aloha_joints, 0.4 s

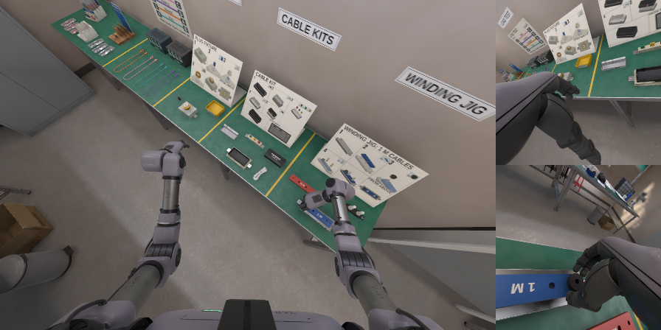R joints 7 17 68 51 -91 -119, 340 -327 45, 2 -1 -100, -30 95 -1, 35, tips 15 22 124, 23 72 125, 5 72 125, -11 40 66, -27 38 59. L joints 10 8 97 7 -69 1, 537 316 236, 0 0 -100, -100 0 0, 96, tips 15 12 123, 26 -105 124, 5 -106 125, -16 -106 122, -40 -102 103. Torso joints 680. Base. Camera 216 1 968, 36 1 -93, 2 -100 0
[0.168, 0.133, 1.692, 0.124, -1.212, 0.017, 1.00, 0.015, 0.012, 0.123, 0.026, -0.105, 0.124, 0.005, -0.106, 0.125, -0.016, -0.106, 0.122, -0.040, -0.102, 0.103, 0.119, 0.304, 1.179, 0.888, -1.596, -2.069, 0.37, 0.015, 0.022, 0.124, 0.023, 0.072, 0.125, 0.005, 0.072, 0.125, -0.011, 0.040, 0.066, -0.027, 0.038, 0.059, 0.680, 0.000, 0.000, 0.000]

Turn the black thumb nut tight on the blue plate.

[0.168, 0.133, 1.692, 0.126, -1.212, 0.018, 1.00, 0.015, 0.012, 0.123, 0.026, -0.105, 0.124, 0.005, -0.106, 0.125, -0.016, -0.106, 0.122, -0.040, -0.102, 0.103, 0.241, 0.226, 1.024, 0.661, -1.763, -2.413, 0.37, 0.015, 0.022, 0.124, 0.022, 0.073, 0.125, 0.005, 0.072, 0.125, -0.011, 0.040, 0.066, -0.027, 0.038, 0.059, 0.680, 0.000, 0.000, 0.000]
